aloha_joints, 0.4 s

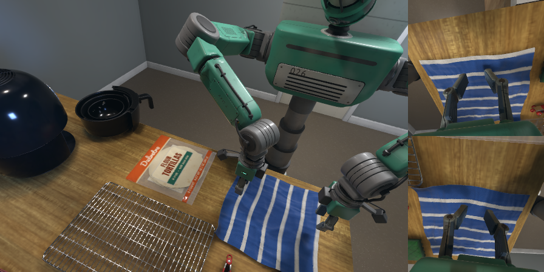R joints 109 18 58 90 -70 -65 -22, 537 -117 77, -1 0 -100, -99 10 1, 36. L joints 121 7 37 90 -48 -50 -33, 537 122 76, -1 0 -100, 99 10 -1, 35. Torso joints 387. Base. Camera 931 -100 634, -67 -27 -69, -43 90 6
[2.117, 0.131, 0.641, 1.570, -0.829, -0.870, -0.582, 0.31, 1.904, 0.311, 1.004, 1.564, -1.218, -1.142, -0.387, 0.31, 0.387, 0.000, 0.000, 0.000]

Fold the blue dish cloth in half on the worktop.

[2.059, 0.128, 0.631, 1.557, -0.873, -0.830, -0.665, 0.31, 1.849, 0.295, 0.992, 1.540, -1.260, -1.104, -0.482, 0.31, 0.388, 0.000, 0.000, 0.000]
